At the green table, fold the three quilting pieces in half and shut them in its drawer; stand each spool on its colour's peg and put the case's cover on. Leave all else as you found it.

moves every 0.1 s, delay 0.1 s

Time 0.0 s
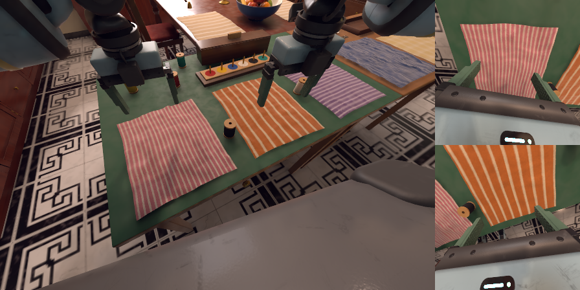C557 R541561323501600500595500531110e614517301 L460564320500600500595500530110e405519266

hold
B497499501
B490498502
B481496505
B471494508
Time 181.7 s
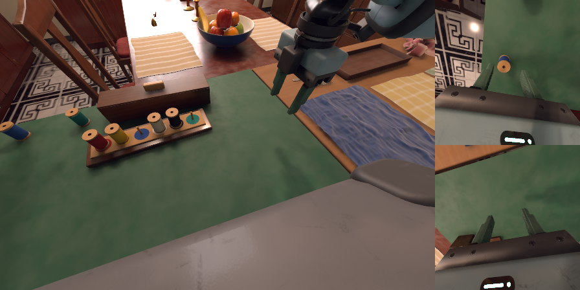C557 R540561319500600500539500408060e615517301 L356568313501600499539499408057e377522239

L494500501
hold
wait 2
L500501500
L500503500
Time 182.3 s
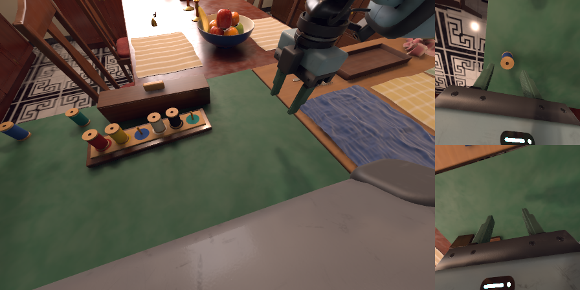C557 R540561319500600500539500408060e615517301 L354568314501600499539499408057e378522241

L500507500e500499497
L501510501501500501500
L501513501
L501517501500500500497
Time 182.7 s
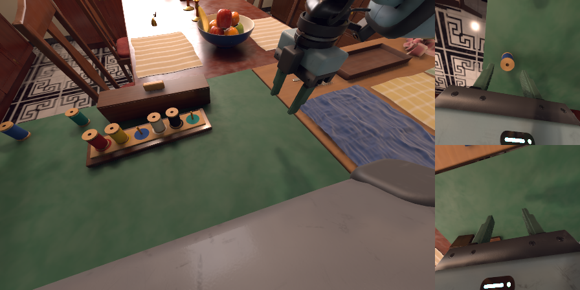C557 R540561319500600500539500408060e615517301 L354570314500600500539500408057e377522240

L500519500500500500500
L500519500500501500497
L500517500
L501516500
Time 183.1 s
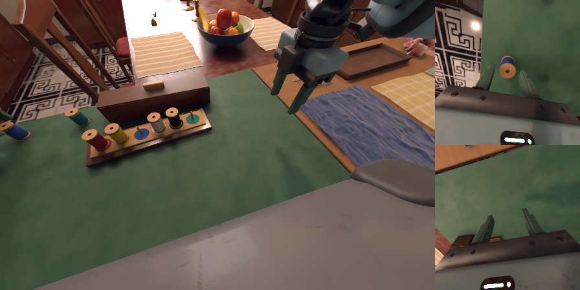C557 R540561319500600500539500408060e615517301 L354577314500600500538500408051e376526239

L500513500
L500510500
L500507500
L500504500
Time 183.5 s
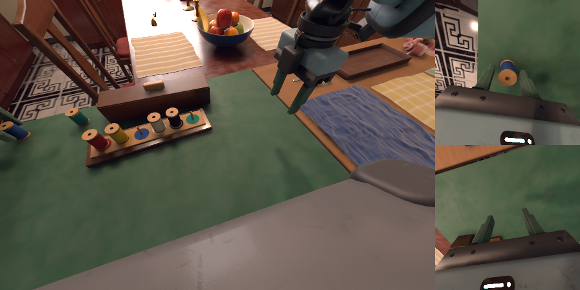C557 R540561319500600500539500408060e615517301 L355584314500600500538500407051e376528239

hold
hold
hold
L500500500500500500460
L500500500500500500460
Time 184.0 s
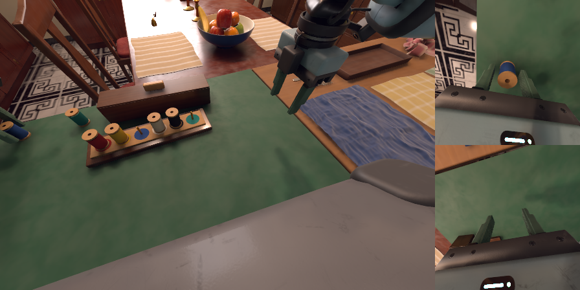C557 R540561319500600500539500408060e615517301 L355585314500600500538500407051e376529239

L500500500500500500460
L500500500500500500466
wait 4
L500497500
L500492500
